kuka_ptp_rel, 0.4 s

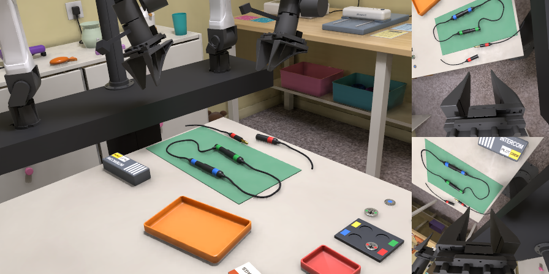R joints 64 -1 115 48 95 -52, 243 -40 942, 22 24 -95, -87 -38 -30, 45. L joints -14 -1 124 54 64 72, 329 250 933, 15 -42 -89, -98 4 -18, 45. Camera 1154 -473 1259, -76 49 -43, 57 82 -8

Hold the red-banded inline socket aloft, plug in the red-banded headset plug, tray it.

R: PTP_REL {A1 4.58, A2 21.44, A3 -13.59, A4 0.06, A5 4.94, A6 -28.05}
L: PTP_REL {A1 11.47, A2 18.22, A3 -11.40, A4 -6.82, A5 6.84, A6 -23.21}
